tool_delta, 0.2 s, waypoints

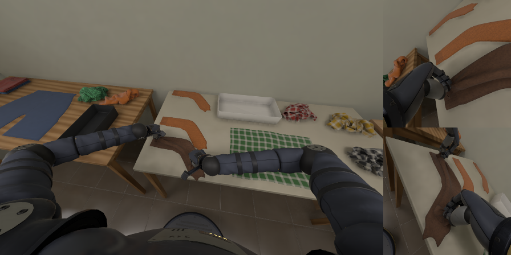R 14 641 281, 0 100 0, -44 0 90, 0, tips 14 46 122, 17 60 125, 3 59 125, -12 54 122, -27 56 109. L -207 641 455, 0 100 0, -14 0 -99, 0, tips 14 -45 122, 20 -57 126, 4 -55 124, -12 -50 122, -28 -52 109. Base. Head 8 50. Camera 1474, 0 77 64, 100 0 0

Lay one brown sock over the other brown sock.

R506497502500501500500t506530482i503479491m501491496r500500500l500501500 L496505502500500500500t506468481i499523489m501509496r500499500l500500500 B499500500 E500500
